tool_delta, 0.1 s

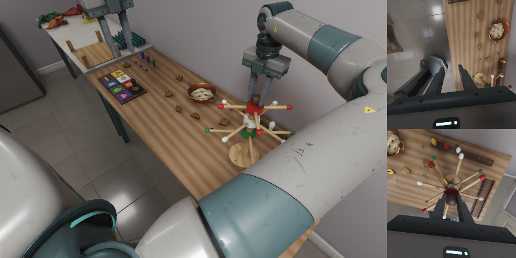R 195 461 552, 0 100 0, 72 0 -69, 33. L -242 305 628, 0 100 0, 76 0 65, 44. Base. Camera 803, -4 74 67, 100 5 0

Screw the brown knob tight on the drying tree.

R500500500499501573467 L500500500 B500500500
